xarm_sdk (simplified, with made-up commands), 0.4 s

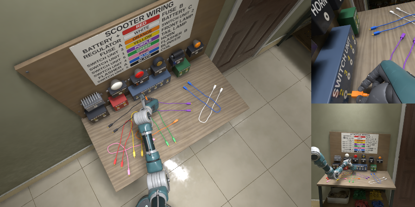R 450 -716 56, 65 -30 -69, -62 -74 -26, 1, tips 12 34 124, 16 54 126, 6 45 63, -10 43 56, -22 42 51. Base. Camera 194 -386 1127, 17 -29 -94, -86 -50 0
arm.set_servo_cartesian([450.1, -715.9, 56.2, -159.2, -42.0, -54.6])
arm.set_gripper_position(5)
arm.move_thumb(12.0, 34.3, 124.0)
arm.move_index(16.2, 54.3, 125.9)
arm.move_middle(6.4, 45.4, 63.0)
arm.move_ring(-9.9, 42.6, 55.8)
arm.move_little(-21.8, 42.2, 50.6)
base.move(0.0, 0.0, 0.0)

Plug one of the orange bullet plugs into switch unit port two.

arm.set_servo_cartesian([457.6, -719.0, 57.3, -159.3, -42.0, -54.6])
arm.set_gripper_position(3)
arm.move_thumb(19.4, 61.4, 112.9)
arm.move_index(22.0, 26.1, 111.8)
arm.move_middle(6.4, 45.5, 63.0)
arm.move_ring(-10.0, 42.8, 55.7)
arm.move_little(-21.4, 42.2, 50.5)
